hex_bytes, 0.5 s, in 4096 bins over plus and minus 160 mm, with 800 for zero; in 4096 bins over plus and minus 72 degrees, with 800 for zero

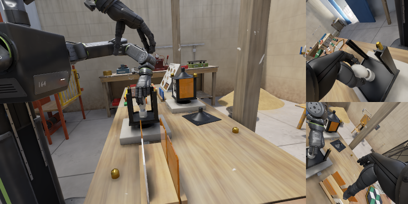R -54 -24 450, 0 100 0, 91 0 41, 81, tips 13 -10 103, 18 89 104, 3 90 105, -11 90 102, -24 88 86. L -65 186 681, 1 100 1, 26 -1 97, 39, tips 14 -15 105, 21 -66 106, 4 -66 106, -9 -36 48, -18 -35 44. Base. Camera 339, -2 28 96, 100 8 0

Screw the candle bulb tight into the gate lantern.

7FB7FF8018008008000008008008008008008008008008008008008008008008008157F480A7FF81338B7608008008007F881780180D80C80180180882E80C817836800800800
